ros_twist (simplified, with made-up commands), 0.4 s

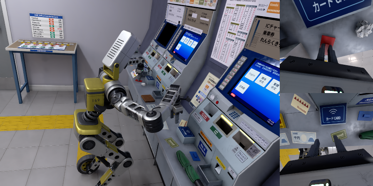R 374 -320 133, 20 0 -98, 0 -100 0, 47. L 488 557 19, 0 -1 -100, -63 -77 1, 11. Base. Camera -252 -1137 778, 37 82 -44, 93 -36 11

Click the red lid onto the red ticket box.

right_twist: {linear: {x: 0.000, y: 0.000, z: 0.000}, angular: {x: 0.00, y: 0.00, z: 0.00}}
right_gripper: {position: 0.047}
left_twist: {linear: {x: 0.001, y: -0.030, z: 0.089}, angular: {x: 0.00, y: 0.00, z: 0.04}}
left_gripper: {position: 0.008}
cmd_vel: {linear: {x: 0.000, y: 0.000}, angular: {z: 0.000}}
